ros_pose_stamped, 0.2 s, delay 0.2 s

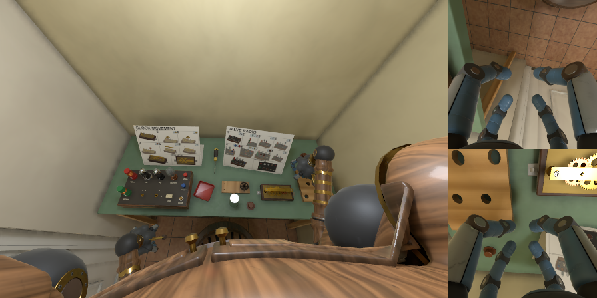R 392 -547 126, 11 -8 -99, 83 56 5, 40, tips 0 -30 178, 30 0 179, 0 30 179, -30 0 179. L 213 390 35, 15 16 -98, -72 -66 -22, 59, tips 0 40 179, 39 0 179, 0 -39 179, -39 0 179. Base. Camera 99 -15 991, 53 -10 -84, -19 -98 0
right_pose: {position: {x: 0.3919, y: -0.5469, z: 0.1263}, orientation: {x: 0.472, y: 0.879, z: -0.008, w: 0.068}}
right_gripper: {position: 0.0400}
right_thumb: {thumb_x: 0.0000, thumb_y: -0.0297, thumb_z: 0.1784}
right_index: {index_x: 0.0297, index_y: 0.0000, index_z: 0.1790}
right_middle: {middle_x: 0.0004, middle_y: 0.0299, middle_z: 0.1786}
right_ring: {ring_x: -0.0295, ring_y: -0.0001, ring_z: 0.1791}
left_pose: {position: {x: 0.2131, y: 0.3902, z: 0.0353}, orientation: {x: -0.910, y: 0.401, z: -0.037, w: 0.103}}
left_gripper: {position: 0.0595}
left_thumb: {thumb_x: 0.0000, thumb_y: 0.0398, thumb_z: 0.1790}
left_index: {index_x: 0.0393, index_y: 0.0000, index_z: 0.1787}
left_middle: {middle_x: 0.0000, middle_y: -0.0393, middle_z: 0.1790}
left_ring: {ring_x: -0.0393, ring_y: 0.0000, ring_z: 0.1790}
base: {forward: 0.0000, left: 0.0000, turn_left: 0.000}

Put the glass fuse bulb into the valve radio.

right_pose: {position: {x: 0.4044, y: -0.5867, z: 0.1205}, orientation: {x: 0.467, y: 0.884, z: -0.006, w: 0.032}}
right_gripper: {position: 0.0402}
right_thumb: {thumb_x: 0.0000, thumb_y: -0.0305, thumb_z: 0.1785}
right_index: {index_x: 0.0302, index_y: -0.0003, index_z: 0.1787}
right_middle: {middle_x: 0.0008, middle_y: 0.0299, middle_z: 0.1783}
right_ring: {ring_x: -0.0294, ring_y: 0.0007, ring_z: 0.1782}
left_pose: {position: {x: 0.2135, y: 0.3903, z: 0.0352}, orientation: {x: -0.910, y: 0.401, z: -0.037, w: 0.104}}
left_gripper: {position: 0.0599}
left_thumb: {thumb_x: 0.0000, thumb_y: 0.0399, thumb_z: 0.1790}
left_index: {index_x: 0.0397, index_y: 0.0000, index_z: 0.1792}
left_middle: {middle_x: 0.0000, middle_y: -0.0396, middle_z: 0.1791}
left_ring: {ring_x: -0.0397, ring_y: 0.0000, ring_z: 0.1791}
base: {forward: -0.0001, left: 0.0000, turn_left: 0.000}
